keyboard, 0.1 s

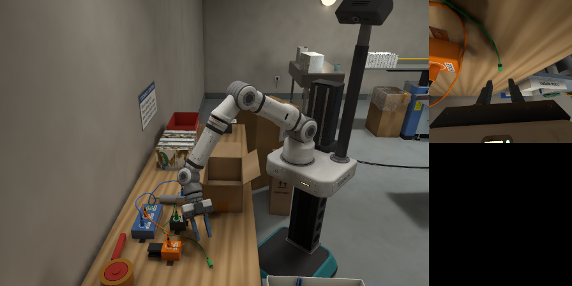R -47 756 809, 26 70 -67, 93 0 37, 35. Base. Camera 841, 0 43 90, 100 1 0

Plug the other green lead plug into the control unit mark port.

> d4 f7 s9 x9
